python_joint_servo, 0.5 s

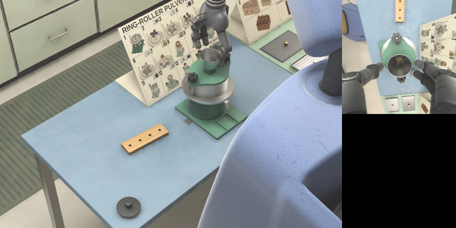R joints 108 49 -117 111 -74 6 152, 716 -321 272, 1 -1 -100, 100 -3 1, 77, tips 0 -51 176, 15 49 178, -15 49 178. Torso joints 815. Base. Camera -312 582 1360, 57 -41 -71, -58 -82 1
arm.servo_j([1.890, 0.852, -2.041, 1.932, -1.290, 0.099, 2.650])
arm.gripper.move(0.077)
arm.move_thumb(0.000, -0.051, 0.176)
arm.move_index(0.015, 0.049, 0.178)
arm.move_middle(-0.015, 0.049, 0.178)
torso.move(0.815)
base.move(0.000, 0.000, 0.000)

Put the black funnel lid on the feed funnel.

arm.servo_j([1.892, 0.853, -2.037, 1.927, -1.294, 0.112, 2.644])
arm.gripper.move(0.078)
arm.move_index(0.015, 0.048, 0.178)
arm.move_middle(-0.015, 0.050, 0.178)
